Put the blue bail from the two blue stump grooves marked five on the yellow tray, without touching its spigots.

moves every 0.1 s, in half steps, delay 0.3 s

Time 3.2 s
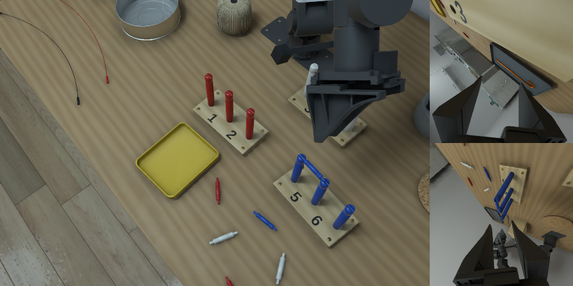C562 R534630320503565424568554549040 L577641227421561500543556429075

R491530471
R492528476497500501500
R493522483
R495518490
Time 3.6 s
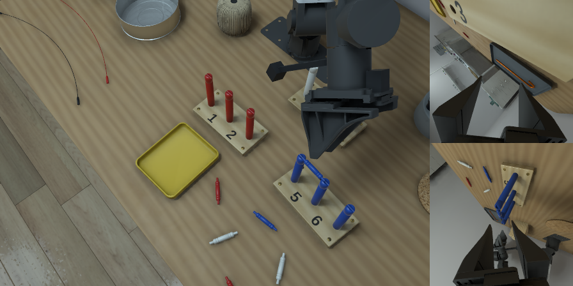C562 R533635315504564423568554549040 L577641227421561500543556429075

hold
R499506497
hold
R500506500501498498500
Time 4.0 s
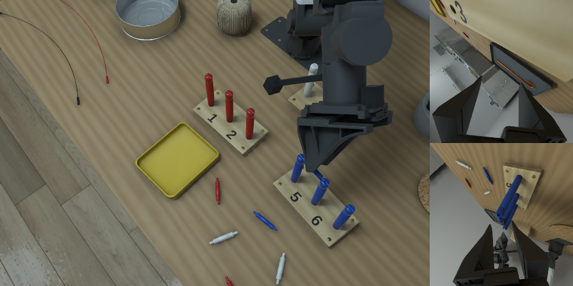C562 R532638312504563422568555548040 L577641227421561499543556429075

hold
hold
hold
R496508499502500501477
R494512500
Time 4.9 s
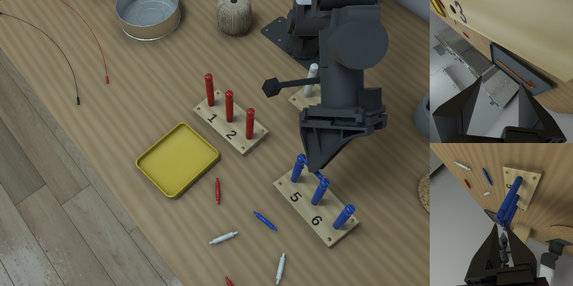C562 R531639312504563423568555548017 L577641227421561500543556429075

hold
R500502500500500500490
hold
hold
R498502499500500500497
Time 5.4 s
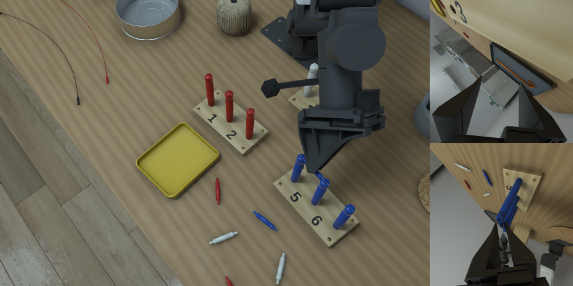C562 R531639312504563423568555548017 L577641227421561500543556429075

hold
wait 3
R496490501
R489476500500502500500
R469462504499506496500
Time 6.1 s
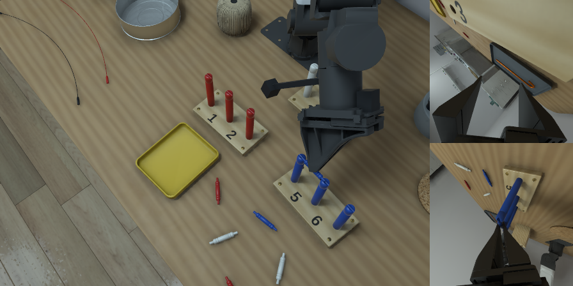C562 R531639312504563423569555548006 L577641227421561500543556429075

R444456508499512491500
R415458516498520487500
R398466523499524485500
R389474530502528482500
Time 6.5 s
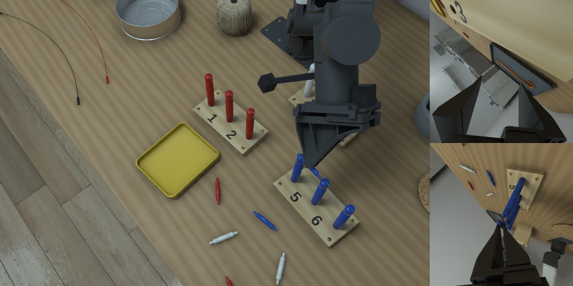C562 R527636313503564423571553547006 L577641227421561500543556429075

R387482532503528480500
R387490536505528481500
R386500540507528481500
R390518541507528481500
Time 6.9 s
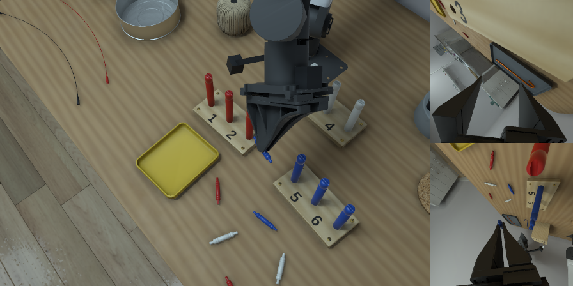C562 R508630317497564423582545534006 L577641227421561500543556429075

R396536541509528482500
R412562538511528481500
R426580533511526481500
R446586525511524483500
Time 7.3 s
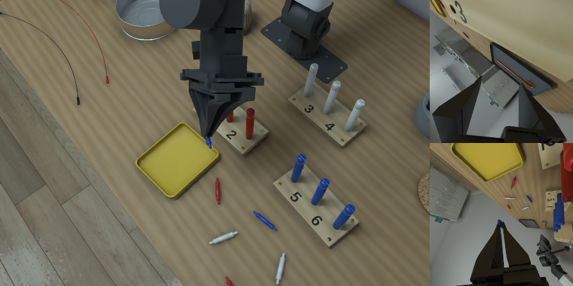C562 R487632324491568427592533520006 L577641227421561500543556429075

R462582516509520486500
R479568512508516490500
R489552507507512492500
R496532505
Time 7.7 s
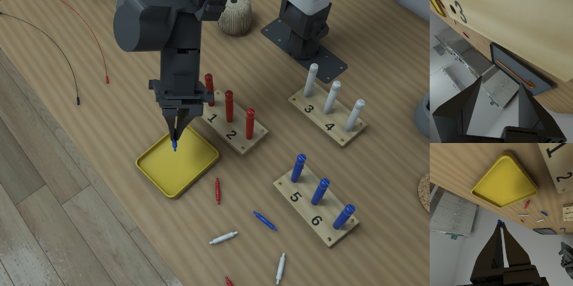C562 R474646330488574433597522506006 L577641227421561500543556429075

R496516505
hold
hold
hold
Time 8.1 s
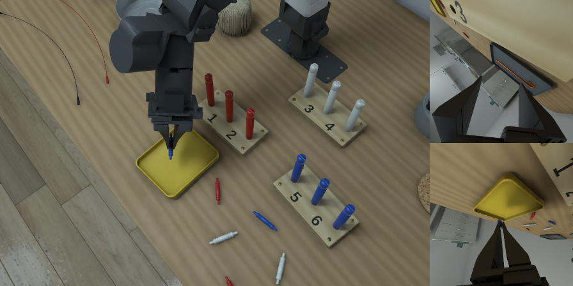C562 R472654331487576437598518501006 L577641227421561500543556429075

R499524504
R499540504499502497500
R499548502
R499540502
R498530499
R500522500
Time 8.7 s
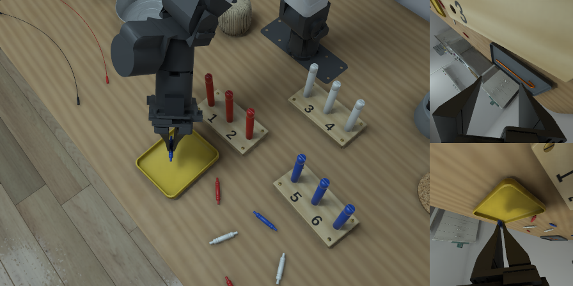C562 R472657331487576437598517501007 L577641227421561500543556429075

hold
R501508503
hold
hold
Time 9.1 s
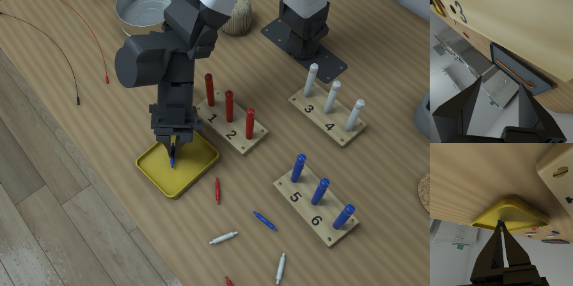C562 R472662331487576436599517500007 L577641227421561499543556429075

hold
R502506501501500498513
hold
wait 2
R503500503
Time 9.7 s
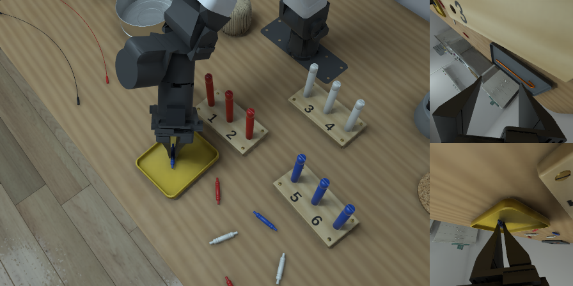C562 R472663330487576436598518500017 L577641227421561500543556429075

R503486503
R503462503
R501432503
R499410508
R503400516
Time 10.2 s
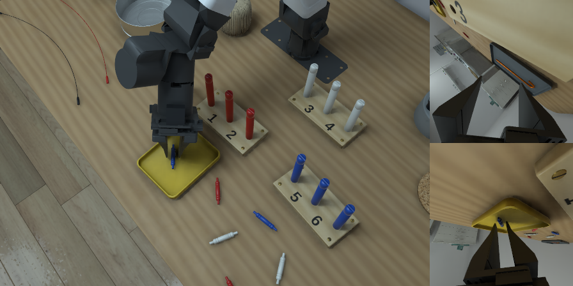C562 R472662331487577437599516500020 L577641227421561500543556429075

R506408525
R507424528
R506448525
R503470514
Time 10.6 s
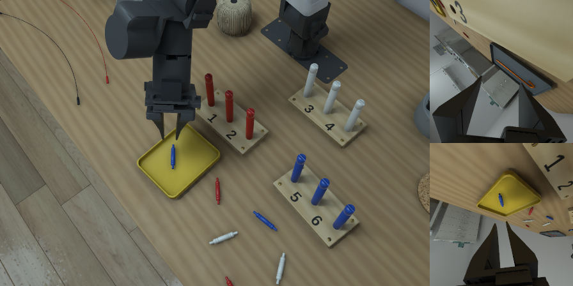C562 R472646333487577437599517500020 L577641227421561499543556429075

hold
hold
hold
hold
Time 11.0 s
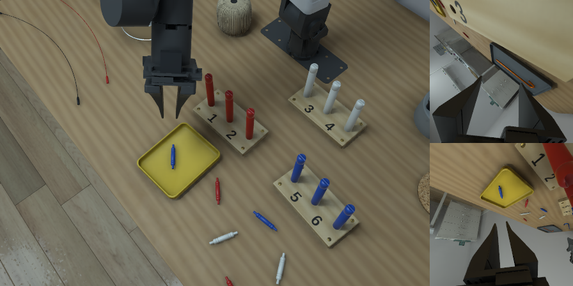C562 R474638337488577437599516500020 L577641227421561500543556429075

hold
hold
hold
hold
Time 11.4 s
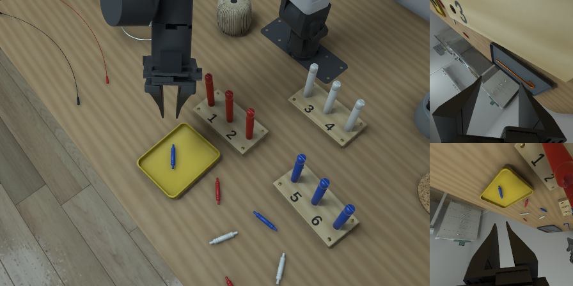C562 R474638337488577437599516500020 L577641227421561500543556429075

hold
hold
hold
hold
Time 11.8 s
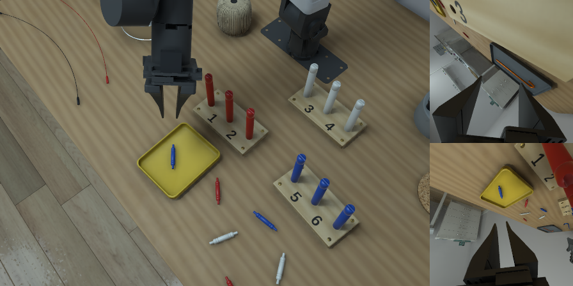C562 R474638337488577437599516500020 L577641227421561500543556429075

done
